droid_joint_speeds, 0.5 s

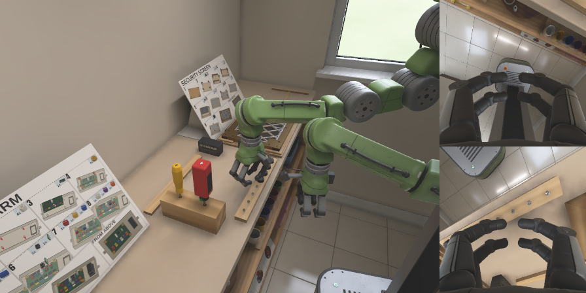R joints -22 13 57 27 40 -119 11, 558 -7 69, -1 0 -100, 63 78 -1, 16, tips 18 -16 130, 18 16 131, -18 16 130, -18 -16 131. L joints -21 -51 92 60 136 126 -104, 373 85 73, 0 0 -100, 16 -99 0, 16, tips 18 16 131, 18 -16 131, -18 -16 131, -18 16 131. Torso joints 787. Base. Camera 467 685 676, 22 -80 -56, -97 -24 -3

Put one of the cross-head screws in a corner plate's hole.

[0.00, 0.04, -0.19, 0.00, -0.11, 0.22, -0.12, 0.87, 0.000, 0.000, 0.000, 0.000, 0.000, 0.000, 0.000, 0.000, 0.000, 0.000, 0.000, 0.000, 0.00, -0.01, 0.00, 0.01, 0.00, 0.00, 0.00, 0.87, 0.000, 0.000, 0.000, 0.000, 0.000, 0.000, 0.000, 0.000, 0.000, 0.000, 0.000, 0.000, 0.000, 0.000, 0.000, 0.000]
